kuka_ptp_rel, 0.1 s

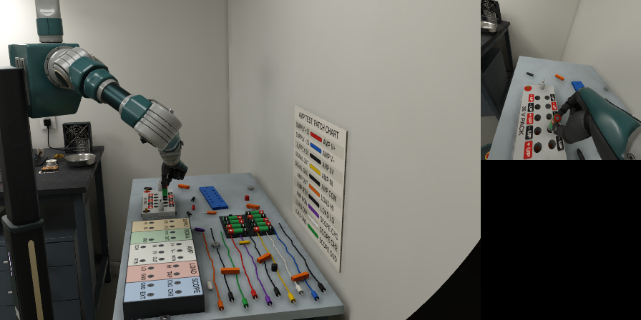R joints 32 64 -73 119 46 -29 35, 377 -98 102, -16 30 -94, 85 52 2, 5, tips 15 32 124, 16 61 125, 7 44 65, -10 41 59, -22 41 53. Torso joints 894. Base. Camera -447 -1554 627, 61 75 -26, 78 -63 -1

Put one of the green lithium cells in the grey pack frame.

GRIP(0.0)
